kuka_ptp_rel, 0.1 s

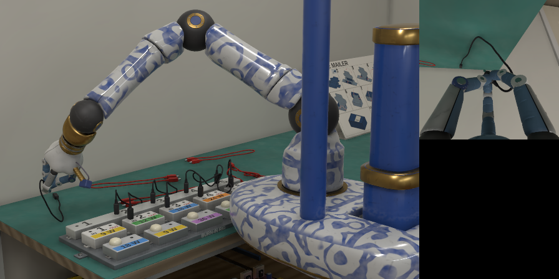R joints -18 53 45 94 -96 54 46, 554 395 107, 65 5 -76, 29 90 32, 1, tips 0 -3 142, 11 3 146, -11 3 146. Torso joints 490. Base. Camera -845 1162 599, 71 -66 -24, -68 -73 -2

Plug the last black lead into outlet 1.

PTP_REL {A1 -1.40, A2 -1.07, A3 0.61, A4 2.57, A5 0.55, A6 1.77, A7 12.82}
GRIP(13.3)
